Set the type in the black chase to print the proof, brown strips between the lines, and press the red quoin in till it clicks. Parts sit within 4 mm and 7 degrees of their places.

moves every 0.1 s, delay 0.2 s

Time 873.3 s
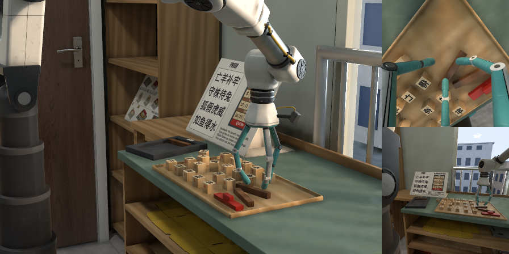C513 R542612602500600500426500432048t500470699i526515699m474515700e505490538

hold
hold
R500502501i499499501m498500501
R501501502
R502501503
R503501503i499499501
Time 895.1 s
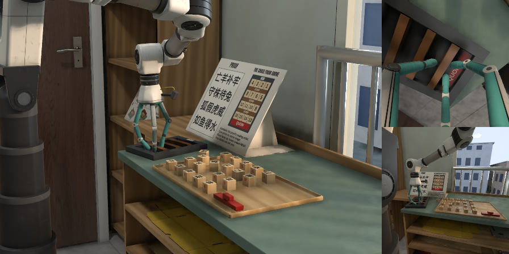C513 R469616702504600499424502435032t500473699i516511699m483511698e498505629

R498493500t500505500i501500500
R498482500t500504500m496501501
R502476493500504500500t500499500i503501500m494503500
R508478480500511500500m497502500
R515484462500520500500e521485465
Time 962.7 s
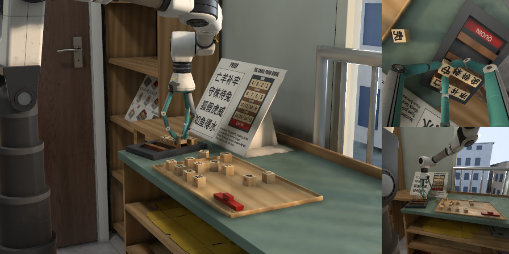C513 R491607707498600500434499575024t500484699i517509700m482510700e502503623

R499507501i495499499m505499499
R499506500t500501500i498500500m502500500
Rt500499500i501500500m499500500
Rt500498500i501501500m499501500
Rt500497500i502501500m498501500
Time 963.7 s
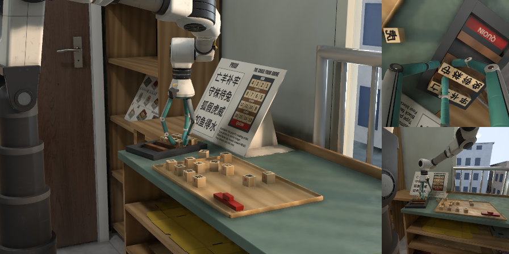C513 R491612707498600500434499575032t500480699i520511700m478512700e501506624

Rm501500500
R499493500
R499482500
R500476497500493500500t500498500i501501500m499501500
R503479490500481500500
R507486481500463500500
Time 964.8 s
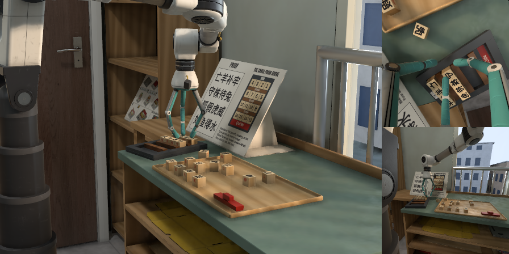C513 R494604699498600500405498531038t500475699i522513699m478513699e506500616

R515498462500426500500
R515498462500426500500
R515498462500426500500
R515499462500426500500
R516500462500426500500
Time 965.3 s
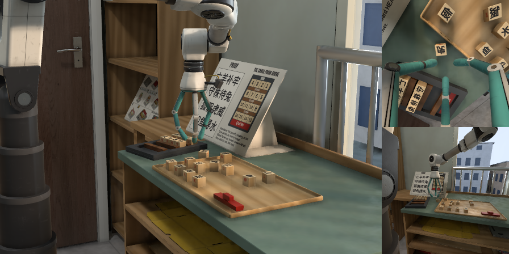C513 R501603683500600499427499432038t500475699i522513699m478513699e511497602

R516501462500426500500e505494463
R515502462500426501500e504493463
R515502462500426501500
R515503463500428501500
R514503465500431501500
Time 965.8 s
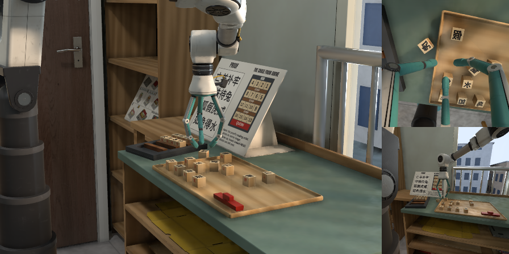C513 R508604667501600500524500403038t500475699i522513699m478513699e514494586

R513504469500440500500
R509505475499451500500
R506504483499466500500
hold
R501501497
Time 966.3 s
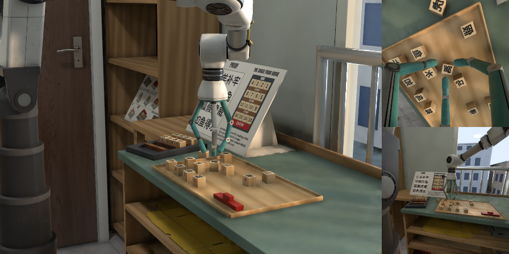C513 R515606653500600500592500461038t500475699i522513699m478513699e514493573

R499500499500498500500
hold
hold
R499508500500497500500
R499517500500495500500t500502500i498498500m502499500
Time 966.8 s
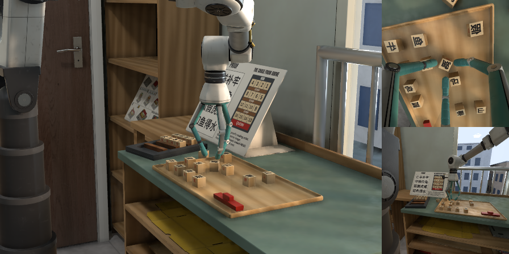C513 R516607650500600500597500477038t500475699i522513699m478513699e514494571

R499519500500495500500t500504500i496497500m504497500
R499513500t500504500
R499506500t500504500i496498500m504498500
Rt500504500i495498500m504498500
Rt500504500i500501500m500501500
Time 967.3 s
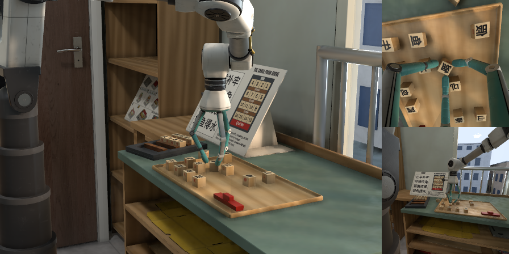C513 R516612650499600500598500481031t500478699i519511699m481511699e514497572

Rt500504500i500501500
Rt500501500i497499499m503499499
Rt500502499i493496498m506496498
hold
hold
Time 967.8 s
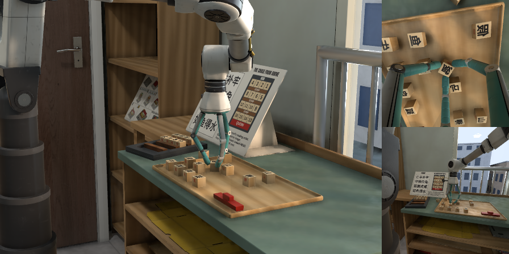C513 R516613650500600500598500482027t500483699i519511700m481511700e514497573

R499492500m506498499e500495499
R499484500e501489498
R499474501e501484495
R498470501500502500500e501485494
R494474507500512500500e501489500
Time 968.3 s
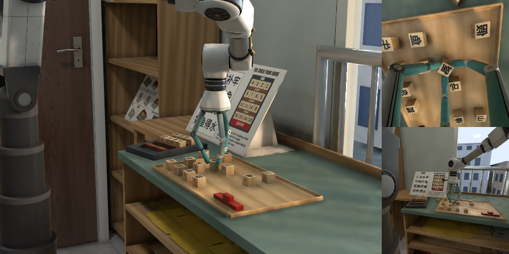C513 R516611650500600500598500482025t500483699i517509699m482509699e514495572

R488482515500525500500e501494509
R480489525499541500500e501500520
R475492533499555500500e501502527
R471494537499563500500
R470495538500567499500
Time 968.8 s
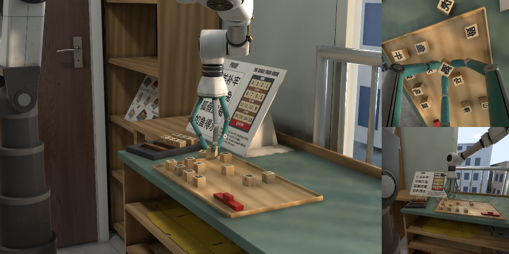C513 R513602654500600500591500459025t500483699i517509699m482509699e514491574

R470495539500568499500
R470496539500568499500
R470497539500568500500e495505537
R470497539500568500500
R470498538500568500500
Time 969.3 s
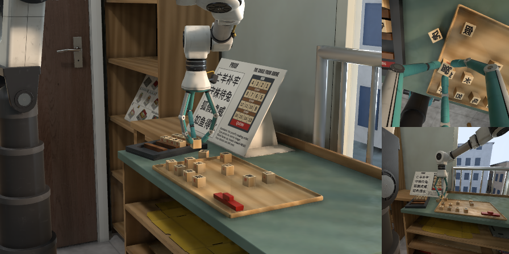C513 R501601670500600499521500402025t500483699i517509699m482509699e514493589

R470499538500568500500
R470499538500568500500
R471499539501568499500
R470499538500568499500e487506537
R470500538500568500500e485506538
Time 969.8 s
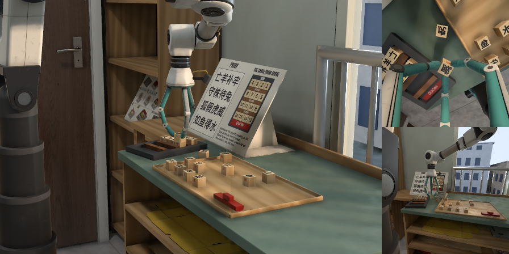C513 R489600686499600500431499428025t500483699i518509699m482509699e510496606

R470501539501568500500
R470502539501568500500
R471503537501565500500
R474503534501560500500
R478504527501550500500
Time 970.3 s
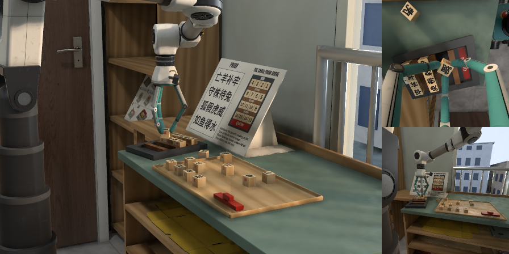C513 R477601702499600501401499517025t500483699i518509699m482509699e504498622

R483504521501538500500
R489502513500524500500
hold
hold
hold
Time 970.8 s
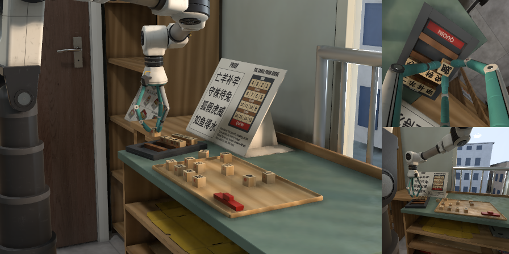C513 R469603713500600501434499575025t500483699i518509699m482509699e497502632

hold
R499510500501500499500
R499520501
R498525500
R498521501
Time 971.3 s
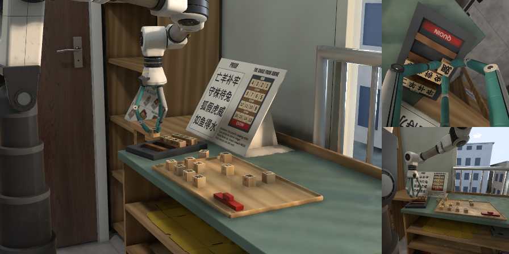C513 R469604713500600502437499577025t500483699i518509699m482509699e497502633

R498513501
R497508502t500501500i496499499m505499499
Ri499500500m502500500
R497502502t500499500i501500500m499500500
Rt500499500i501501500m499500500
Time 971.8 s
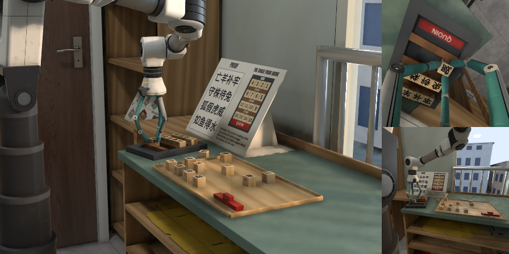C513 R469611714500600502437499577026t500482699i518509700m482510700e495507633

Rt500497500i502501500m498501500
Rt500497500m498502500
R499499500t500497500i502501500
Rt500497500i501501500
hold
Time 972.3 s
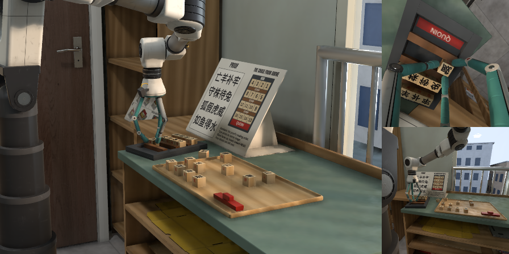C513 R468612714500600502437499577032t500479699i520510700m480511700e495508634

Ri500501500
hold
R499493500
R499482500
R503476497500494500500t500496501i503502500m497502500
R510478492500483500500
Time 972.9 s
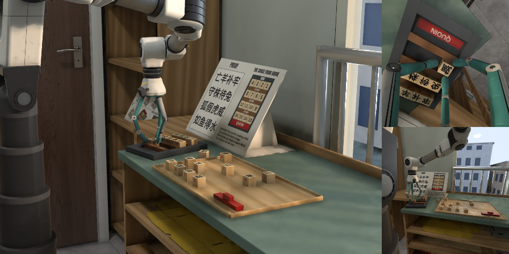C513 R468611714500600502437499577034t500477699i521512700m479512700e495507634

R520486484499468500500
R530491477499454500500t500499500
R536494472499444500500e519490470
R539496469499439500500
R540498469499437500500
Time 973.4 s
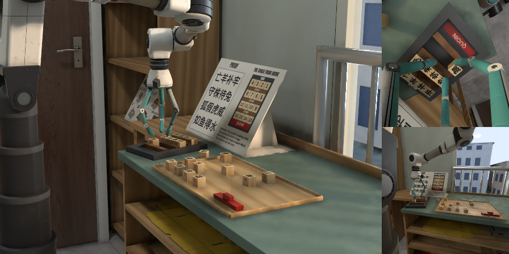C513 R476604709500600502412499548042t500473700i524513700m476513700e500503628

R540500469499436500500
R540501469499436499500
R540502469500436499500
R538503470500437499500
R536505471500440499500
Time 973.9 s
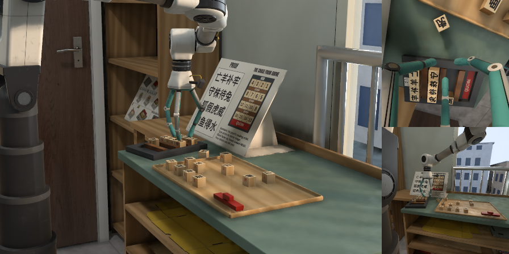C513 R493604696499600500408499461042t500473700i524513700m476513700e507500615

R532507475499448499500
R526508480499458499500
R517506486500471500500
R508503492500484500500
hold
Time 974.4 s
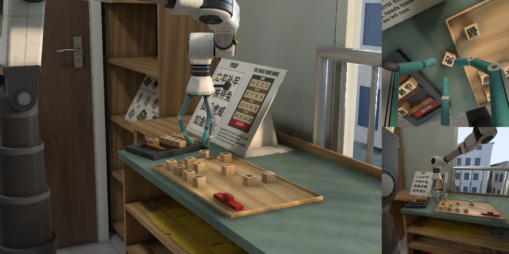C513 R507607685500600500460500408042t500473700i524513700m476513700e510500603

hold
R499499501
hold
R499500501
R499508500
R499515500500499500500t500504500i497498500m503498500
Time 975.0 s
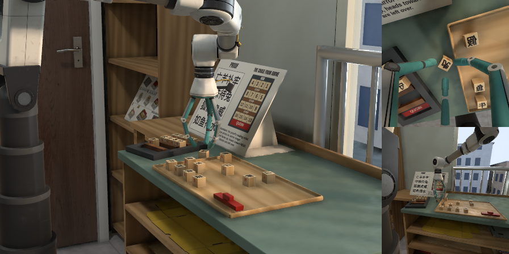C513 R509608684500600500469500405042t500473700i524513700m476513700e511500601

R499518500t500506500i495497500m505497500
R499514500t500506500i495497500m505497500
R498508500500500499500t500506500i495497500m505497500
Rt500506500i495497500m505497500
Rt500506500i495497500m501500500
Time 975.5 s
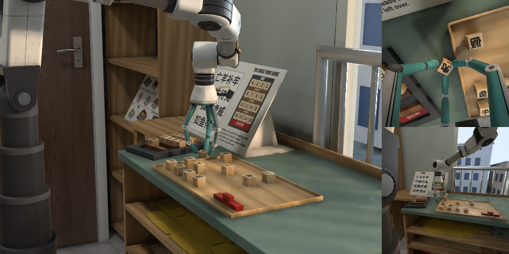C513 R509613684500600500470500405030t500479700i519511700m481511700e510503602

Rt500502499i497499499m503499499
Rt500503498i494497497m507497497
Rm509496497
Ri494498498m507497498
Ri494500499
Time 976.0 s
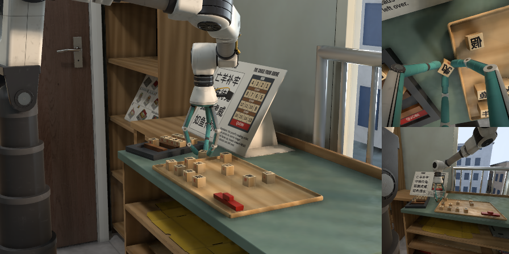C513 R509614684500600500470500405025t500483699i517509700m482510700e510504603

R499495500
R499489500t500502500
R499480500
R499472500e504483496
R495471503500506500500
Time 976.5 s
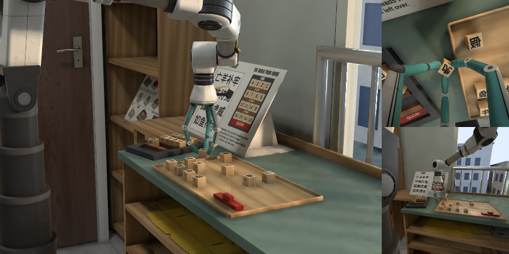C513 R509612684500600500470500405025t500484699i517509700m482510700e510503602

R489476507500517500500
R480483514500531501500
R472488520500545501500
R466491524500555500500
R463493526499561500500
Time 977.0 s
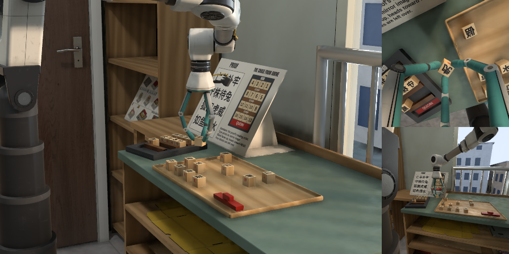C513 R505603686500600500449500414025t500484699i517510700m482510700e511497603

R462495526500563500500
R462496526500563500500e490501528
R462498525500563500500e489501528
R462499526500563500500i493499498m507499498
R463501525500562500500
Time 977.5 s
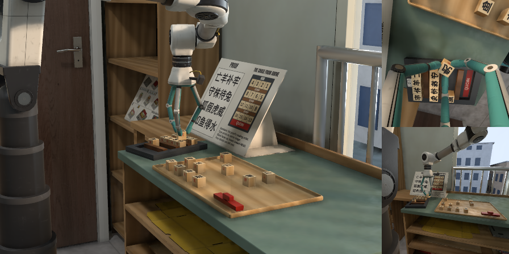C513 R490601697500600500401500483025t500484699i517510700m482510700e508498613

R465502524501559500500
R470504521501552500500t500501500
R475505517501542500500
R482505511501529500500
hold
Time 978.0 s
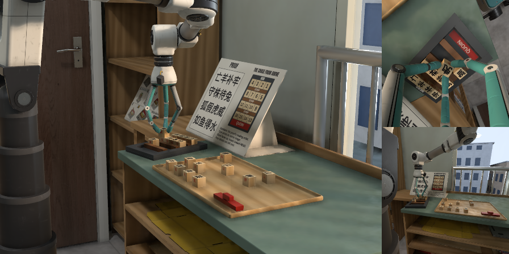C513 R476602707500600501421499561025t500484699i517510700m482510700e502499625

hold
hold
R499499500
hold
R499501501
R499509500499500499500
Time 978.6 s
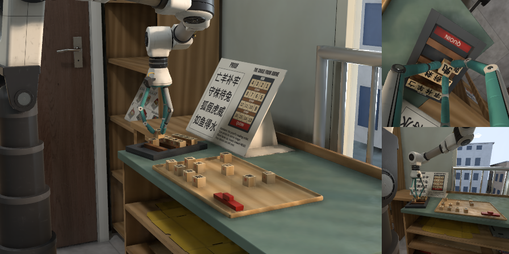C513 R473603709500600501434499575025t500484699i517510700m482510700e500501628

R498518500498499499500
R498522500
R498520501499499499500
R497514501
R497508502i495499499m505499499
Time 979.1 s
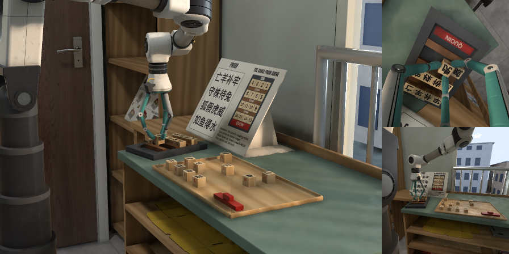C513 R473609709501600500434501575025t500484699i517510700m482510700e499503629

Rt500501500i498500500m502500500
R498502501t500499500i501500500m499500500
Rt500498500i501501500m499501500
Rt500497500i502501500m498501500
Rt500497500i502502500
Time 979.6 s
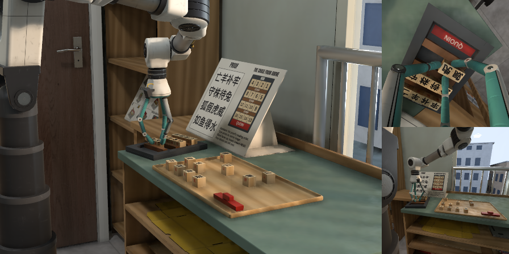C513 R473612709501600500433501575027t500483700i518510700m481511700e497506630

Rt500496500i504503500m497502500
Ri504503500
Ri504502500
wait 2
R499488500
R501477499t500496500i503502500m497502500
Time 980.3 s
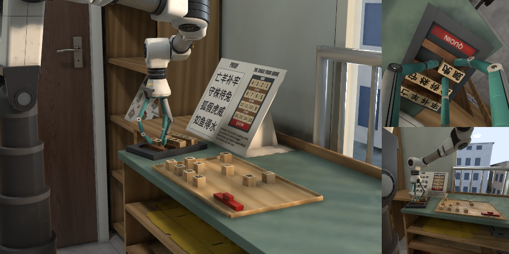C513 R473612709501600500433501575036t500478700i523513700m478513700e497506630

R510474493500502500500t500495500i502501500
R523480484500503500500i500501500m499501500
R540487472500505500500t500498500i499499500
R553492463500507500500
R560494458500508501500i499499500
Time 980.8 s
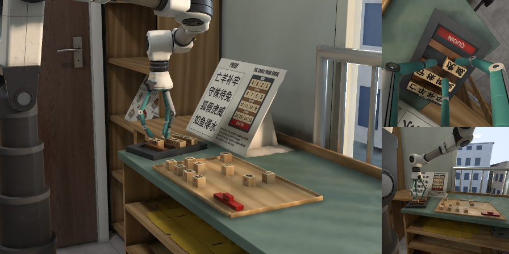C513 R476605707501600500435501576043t500473700i525515700m475514700e500502627

R563497456500509501500e520494452
R563499455500509501500
R563501455499509500500
R560503457499508500500
R556504461500507500500
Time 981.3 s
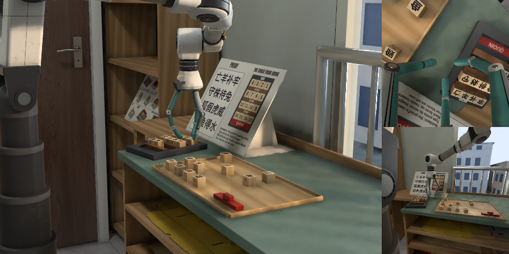C513 R500604690500600500443500582042t500473700i524513700m476514700e509499608

R546506468500506500500
R535507475500505500500
R520505485
hold
hold
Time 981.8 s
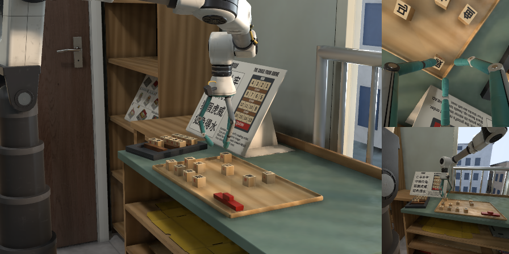C513 R522606675499600500452500588042t500473700i524513700m476514700e512500593

hold
R499508500500500499500
R498515500t500503500i497499500m503498500
R498518500t500505500i495498500m505497500
R498514500t500505500i495497500m505497500
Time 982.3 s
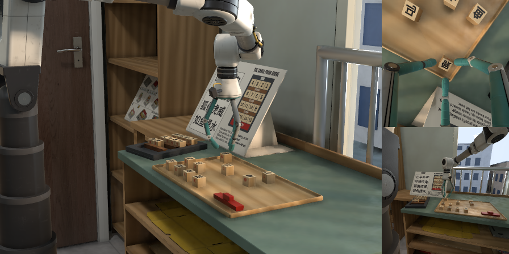C513 R525607673500600500453500588042t500473700i524513700m476514700e513500592

R498508500t500505500i496497500m505497500
R499503500t500505500i496497500m505497500
Rt500505500i495497500m505497500
Rt500505500i499500500m501500499
Rt500501500i498500499m503499499
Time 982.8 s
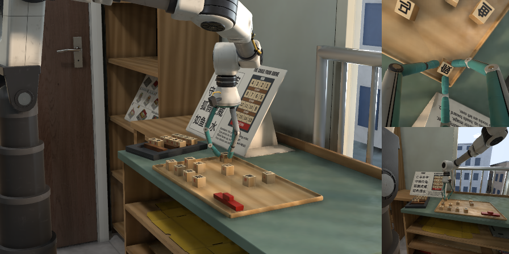C513 R525613673500600500453500588028t500480700i518510700m482510700e512503593

Rt500503499i493497498m507497498
Rm508496498
hold
R498495500i494498498
R498488500m507498498
R498479501
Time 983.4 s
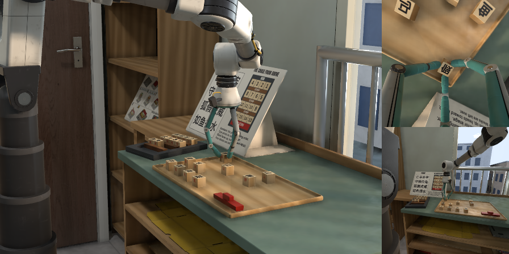C513 R525613673500600500453500588025t500483699i518509700m483509700e512503593

R499471501
R493471505
R483476510500498500500
R469483519499496500500
R455489529499494500500e497492524
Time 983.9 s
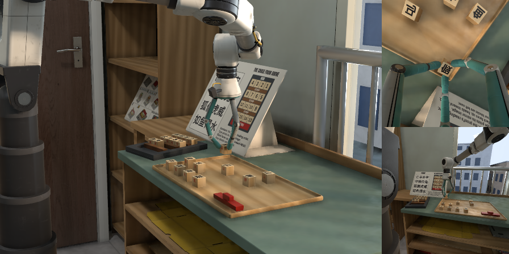C513 R525605673500600500453500588025t500483699i518509700m483509700e513499591

R446492535499493500500
R441494538500492500500
R440496538500492500500
R439499538500492500500
R441501537500492500500
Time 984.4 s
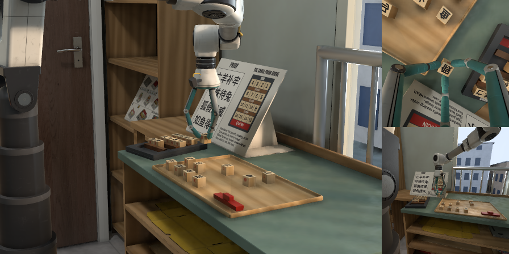C513 R508601684500600500446501584025t500483699i518509700m483509700e511496602

R444503536500492500500
R451505531500494500500
R461506525501495500500
R473505516501497500500
R485503509
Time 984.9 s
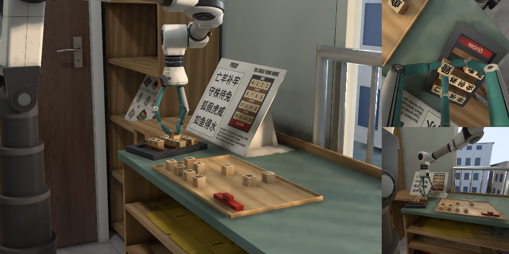C513 R484601700500600499437501578025t500483699i518509700m483509700e505499619

R493501503i493499498m507498498
hold
hold
hold
R499509500500499499500
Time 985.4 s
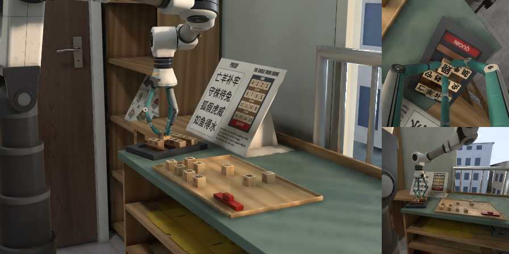C513 R478603704500600500435500576025t500483699i518510700m483509700e503500624

R499519500
R498524500
R498520501
R498513501501500500500
R497508502i495499499m505499499
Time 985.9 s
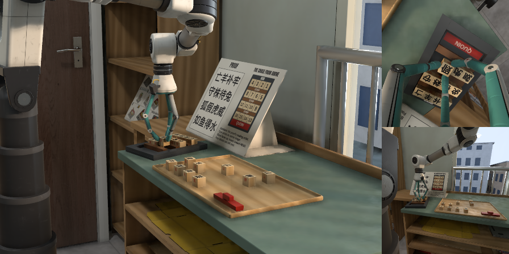C513 R478609704501600500434501575025t500483699i518510700m483509700e502503624

Rt500501500i498500500m502500500
R498502501t500499500i501500500m499500500
Rt500498500i501501500m499500500
Rt500497500i502501500m498501500
Rt500497500i502502500m498502500
